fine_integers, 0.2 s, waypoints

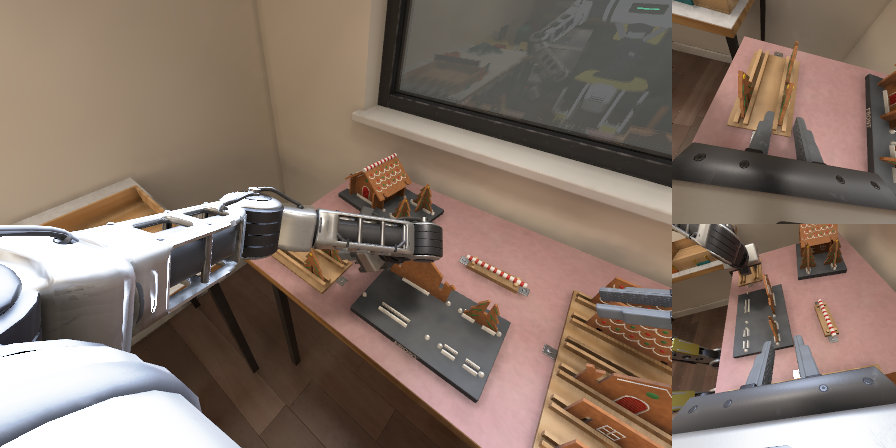R 530 -200 182, 14 80 -59, 98 -17 0, 28. L 505 240 78, 13 75 -65, 99 -17 0, 28. Base. Camera 112 42 563, 63 38 -68, 51 -86 0
53000,-19976,18196,-18189,-15281,-9259,2820,50512,23996,7837,-18681,-15720,-8640,2848,0,0,0

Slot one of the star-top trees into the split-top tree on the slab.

52998,-19956,18200,-18185,-15277,-9261,2820,50497,24013,7791,-18659,-15753,-8685,2848,0,1,-2
